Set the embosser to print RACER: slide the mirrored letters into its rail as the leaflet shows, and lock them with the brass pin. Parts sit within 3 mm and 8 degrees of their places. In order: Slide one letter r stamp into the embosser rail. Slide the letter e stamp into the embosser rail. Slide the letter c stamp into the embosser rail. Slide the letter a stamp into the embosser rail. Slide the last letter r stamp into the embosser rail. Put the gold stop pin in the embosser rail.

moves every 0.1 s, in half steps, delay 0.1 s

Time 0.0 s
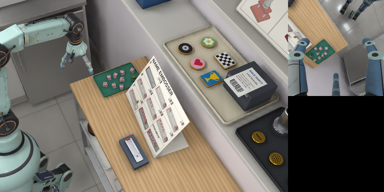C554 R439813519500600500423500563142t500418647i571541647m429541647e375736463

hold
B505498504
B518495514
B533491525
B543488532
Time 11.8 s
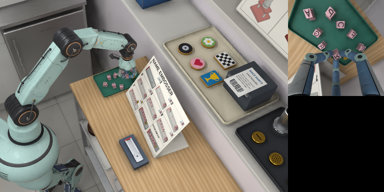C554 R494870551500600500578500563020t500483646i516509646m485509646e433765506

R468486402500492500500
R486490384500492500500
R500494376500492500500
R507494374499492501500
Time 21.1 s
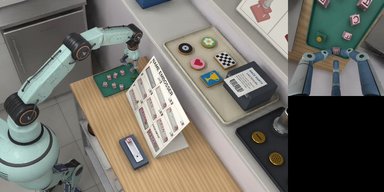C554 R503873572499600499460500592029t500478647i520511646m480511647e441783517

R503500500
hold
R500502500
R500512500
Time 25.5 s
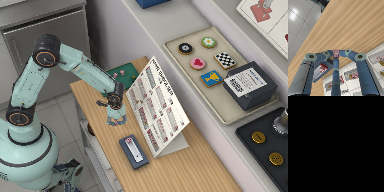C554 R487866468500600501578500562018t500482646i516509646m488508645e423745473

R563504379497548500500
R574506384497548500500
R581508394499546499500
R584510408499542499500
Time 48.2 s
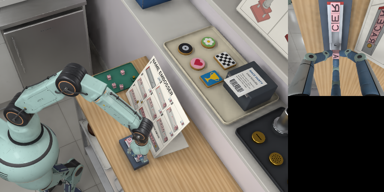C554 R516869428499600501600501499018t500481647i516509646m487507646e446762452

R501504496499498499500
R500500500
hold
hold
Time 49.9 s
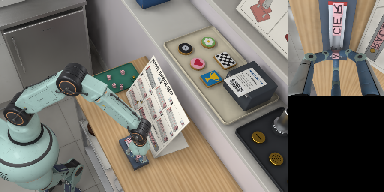C554 R515873429500600500600500502021t500480647i517510647m487508646e446762454

Rt500497500i503501500
R500500500500502500500m496502500
R497502506m498501500
R493502513500504500500
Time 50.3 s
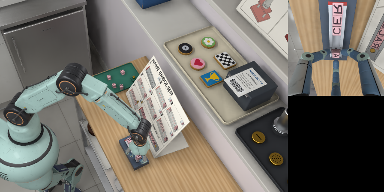C554 R515873429500600500600500501032t500475647i521512647m480511647e446762454

R490500518
R487500521
R483500528
R479500535
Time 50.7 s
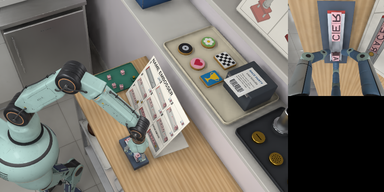C554 R513873432500600500600500500033t500475647i521512647m479512646e445760456

R482500535
R484500530
R489500517
R494500508
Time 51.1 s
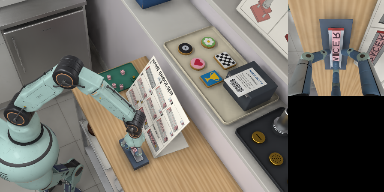C554 R509873440500600500600500500033t500475647i521512647m479512646e442757459

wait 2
R500500500
hold
R500498500t500501500i499500500m501500500
R501490499t500504499i496498499m503498499
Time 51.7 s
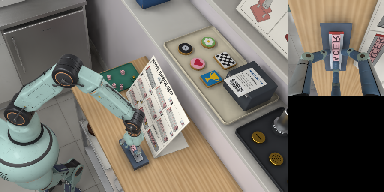C554 R508873441500600500600500500033t500475647i521512647m479512646e442757460

R501480499t500501500i499500500m501500500
R496470507500496500500t500503499i496498499m503498499
R490468521500488500500t500500501i501500500m499500500
R476476549499478501500t500500501
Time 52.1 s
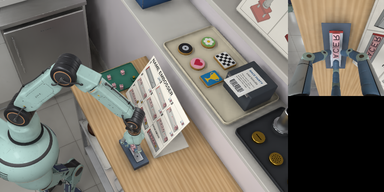C554 R508869441500600500600500501028t500478646i519511646m481511646e440755461

R466486576499470501500t500499501m499501501
R460494596500462500500
R457498607500458500500t500500499
R459500612501458501500
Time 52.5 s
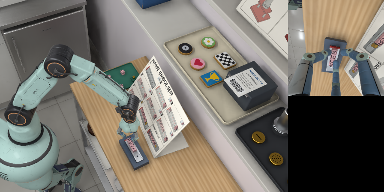C554 R501865456500600499597500522029t500478647i520511646m480511647e432750468

R461500614501458501500
R466502616501458501500
R469504616501456501500
R471506616501456501500
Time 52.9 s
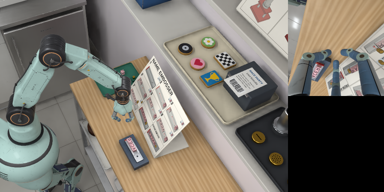C554 R493865481500600499585500552029t500478646i520511646m480512647e425747477

R473506617501458501500
R477506619503458500500
R483508619503458500500
R486512619501456501500
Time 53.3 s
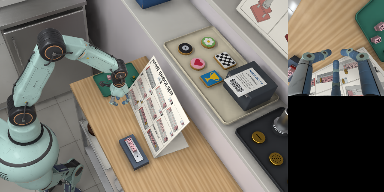C554 R487867507500600499564501577029t500478646i520511646m480512647e423748486

R493514617501456501500
R503516607503462500500
R512518592503466500500
R521520561503474500500
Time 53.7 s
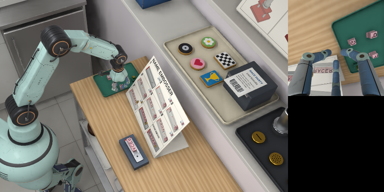C554 R485869532500600499537501593029t500478646i520511646m480512647e426754497

R521518533501484499500
R514510511
hold
hold
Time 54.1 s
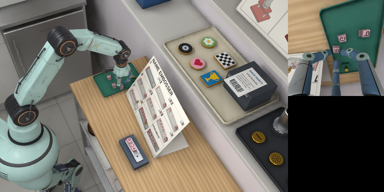C554 R489873540500600499524501597029t500478646i520511646m480512647e430759502

hold
R500512500
R501524501
R501528501
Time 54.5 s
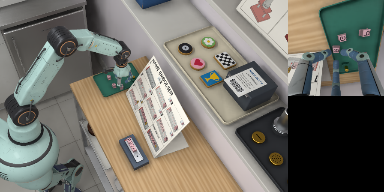C554 R489874540500600500525500597029t500478646i520511646m480512647e430760502

R500526500
R500520500
R500512500
R500506500
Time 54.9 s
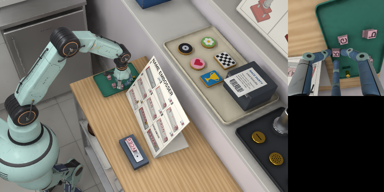C554 R489879541500600500525500597029t500478646i520511646m480512647e432762503

hold
hold
Rt500504500i496498500m505497500
hold
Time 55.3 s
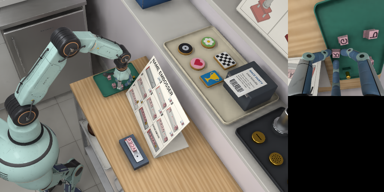C554 R489880541501600500525500597029t500478646i520511646m481512647e432762503

Rt500504500
Rm501499499
Rt500502499i497498498m503498498
hold
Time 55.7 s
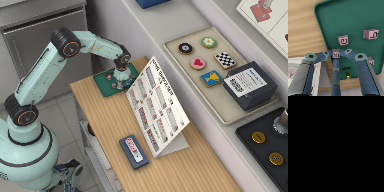C554 R489880541501600500525500597021t500481647i517510647m485509646e432762503

Rt500502499i497497499m503498499
R500492500
R500484500
R500472500
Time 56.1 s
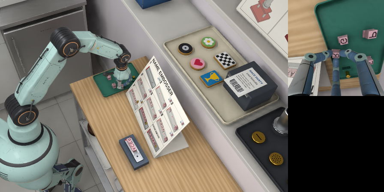C554 R489879541501600500525500597018t500482646i516510646m488507645e432762503

R500462500
R500464500
R500472500500500503500
R500484500
